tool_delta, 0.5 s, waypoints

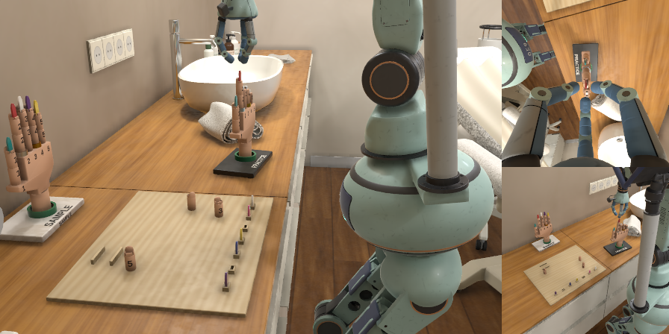R -31 187 1224, 0 100 0, -64 0 76, 21, tips 0 -19 146, 16 9 147, -16 9 146. Base. Camera 482, 0 36 93, 100 1 0

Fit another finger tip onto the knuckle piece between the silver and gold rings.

R585423571500500443508t500496500i503503500m497503500 B500500500
